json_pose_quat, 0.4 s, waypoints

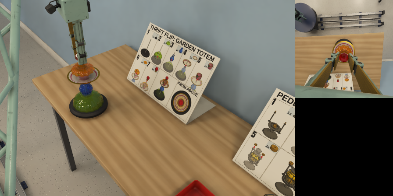R 804 373 262, 0 0 -100, 66 75 0, 38. Base. Camera 41 -187 807, 72 26 -64, 35 -94 1
{"arm": {"position": [0.804, 0.373, 0.262], "rotation": [0.000, 0.351, 0.936, 0.001], "gripper": 0.038}, "base": [0.000, 0.000, 0.000]}

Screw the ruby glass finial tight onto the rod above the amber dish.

{"arm": {"position": [0.805, 0.372, 0.261], "rotation": [0.001, 0.636, 0.771, 0.000], "gripper": 0.000}}
